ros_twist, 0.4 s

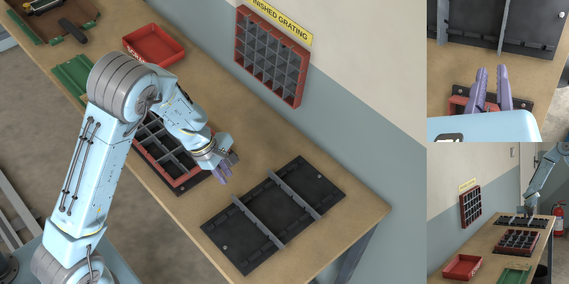R 479 8 84, 19 -50 -85, -93 -36 0, 16. Base. Camera -5 -535 1145, 40 48 -78, 77 -64 0

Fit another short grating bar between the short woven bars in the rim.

twist: {linear: {x: 0.005, y: -0.165, z: -0.021}, angular: {x: 0.00, y: 0.01, z: -0.67}}
gripper: {position: 0.016}
cmd_vel: {linear: {x: 0.000, y: 0.000}, angular: {z: 0.000}}
